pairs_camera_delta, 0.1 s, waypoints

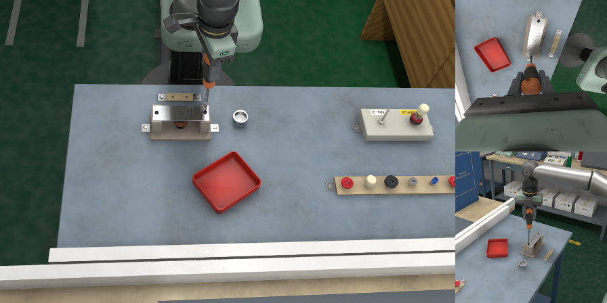R -37 -178 1091, -11 52 85, -36 -82 46, 33. Base. Camera 1067, 10 -52 -85

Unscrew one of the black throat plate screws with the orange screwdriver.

position x=+0 y=+1 z=+2 rotation rx=+2.8 ry=-11.8 rz=-19.6 grip=-33 | base forward=+1 left=+0 turn_left=+0.0
